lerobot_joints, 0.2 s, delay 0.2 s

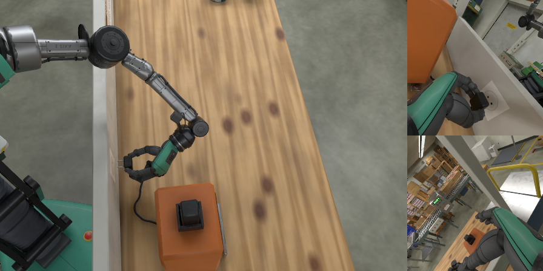R joints 82 48 -34 117 -95 76 -69, 418 -51 636, 6 94 -33, 95 -16 -27, 96, tips 15 -12 123, 21 106 124, 4 106 125, -13 107 122, -28 104 102. L joints 51 62 -87 58 154 -95 -51, 301 327 120, -78 -53 -34, -58 81 6, 30, tips 15 -23 124, 23 -68 125, 5 -68 125, -10 -43 56, -22 -42 51. Torso joints 453. Camera 740 55 1175, -28 39 -88, 79 61 3
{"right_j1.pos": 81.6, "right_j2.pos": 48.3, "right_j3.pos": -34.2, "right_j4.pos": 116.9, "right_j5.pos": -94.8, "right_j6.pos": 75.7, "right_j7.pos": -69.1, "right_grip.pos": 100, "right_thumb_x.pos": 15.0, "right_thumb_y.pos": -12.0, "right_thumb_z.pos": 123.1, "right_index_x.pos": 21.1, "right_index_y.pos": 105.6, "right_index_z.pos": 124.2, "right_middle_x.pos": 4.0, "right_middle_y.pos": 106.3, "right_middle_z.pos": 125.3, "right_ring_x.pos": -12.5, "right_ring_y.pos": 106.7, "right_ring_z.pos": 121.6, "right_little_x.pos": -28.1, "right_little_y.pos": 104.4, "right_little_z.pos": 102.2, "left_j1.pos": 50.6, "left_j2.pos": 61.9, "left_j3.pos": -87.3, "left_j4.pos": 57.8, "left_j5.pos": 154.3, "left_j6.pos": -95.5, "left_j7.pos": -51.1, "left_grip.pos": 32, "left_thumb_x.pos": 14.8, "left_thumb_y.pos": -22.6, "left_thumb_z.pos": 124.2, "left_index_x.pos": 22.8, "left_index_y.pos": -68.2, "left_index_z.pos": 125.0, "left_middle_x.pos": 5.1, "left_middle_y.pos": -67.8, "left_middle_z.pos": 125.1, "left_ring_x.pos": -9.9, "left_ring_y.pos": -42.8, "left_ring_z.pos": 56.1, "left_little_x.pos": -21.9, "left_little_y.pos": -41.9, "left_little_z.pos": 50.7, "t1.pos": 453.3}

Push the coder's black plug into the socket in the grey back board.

{"right_j1.pos": 81.7, "right_j2.pos": 48.2, "right_j3.pos": -34.2, "right_j4.pos": 116.8, "right_j5.pos": -94.7, "right_j6.pos": 75.8, "right_j7.pos": -69.1, "right_grip.pos": 100, "right_thumb_x.pos": 14.9, "right_thumb_y.pos": -12.0, "right_thumb_z.pos": 123.1, "right_index_x.pos": 21.1, "right_index_y.pos": 105.6, "right_index_z.pos": 124.3, "right_middle_x.pos": 3.9, "right_middle_y.pos": 106.3, "right_middle_z.pos": 125.3, "right_ring_x.pos": -12.6, "right_ring_y.pos": 106.7, "right_ring_z.pos": 121.6, "right_little_x.pos": -28.1, "right_little_y.pos": 104.3, "right_little_z.pos": 102.2, "left_j1.pos": 46.6, "left_j2.pos": 64.2, "left_j3.pos": -81.9, "left_j4.pos": 62.8, "left_j5.pos": 151.7, "left_j6.pos": -92.6, "left_j7.pos": -50.9, "left_grip.pos": 16, "left_thumb_x.pos": 16.9, "left_thumb_y.pos": -57.5, "left_thumb_z.pos": 111.3, "left_index_x.pos": 21.1, "left_index_y.pos": -49.5, "left_index_z.pos": 119.1, "left_middle_x.pos": 5.0, "left_middle_y.pos": -49.4, "left_middle_z.pos": 117.2, "left_ring_x.pos": -10.0, "left_ring_y.pos": -43.0, "left_ring_z.pos": 56.0, "left_little_x.pos": -21.5, "left_little_y.pos": -41.9, "left_little_z.pos": 50.6, "t1.pos": 452.3}
